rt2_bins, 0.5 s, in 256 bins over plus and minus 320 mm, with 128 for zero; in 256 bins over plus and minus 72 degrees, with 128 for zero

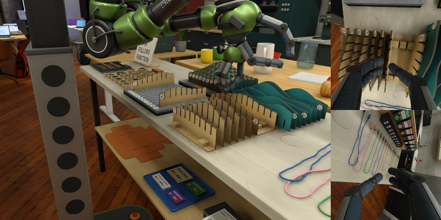R 336 -489 286, 57 -58 -59, 41 -42 81, 12, tips 0 -15 145, 12 14 147, -12 14 147. L 425 -191 129, -18 2 -98, 97 14 -18, 11, tips 0 15 145, 12 -14 146, -12 -14 146. Base. Camera -100 -905 381, 35 86 -36, 92 -38 -1

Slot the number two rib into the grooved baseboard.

0 128 128 128 128 128 128 230 128 128 128 128 128 128 128 128 128 128 128 120 128 128 128 232 128 128 128 128 128 128 128 128 128 128 128 128
